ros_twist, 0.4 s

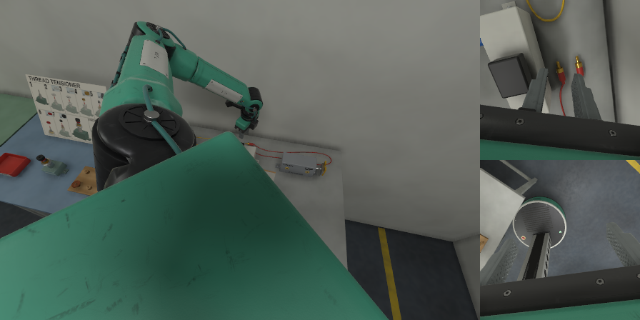R 488 -308 595, 0 0 -100, 0 -100 0, 110. L 454 587 123, -6 14 -99, 93 36 -1, 30. Base. Head 57 56. Camera 93 61 846, 30 47 -83, 84 -54 0

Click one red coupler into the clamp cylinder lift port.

right_twist: {linear: {x: 0.000, y: 0.000, z: 0.000}, angular: {x: 0.00, y: 0.00, z: 0.00}}
right_gripper: {position: 0.110}
left_twist: {linear: {x: 0.086, y: -0.005, z: -0.124}, angular: {x: -0.01, y: -0.01, z: 0.75}}
left_gripper: {position: 0.030}
cmd_vel: {linear: {x: 0.000, y: 0.000}, angular: {z: 0.000}}
head: {pan: 0.00, tilt: 0.00}
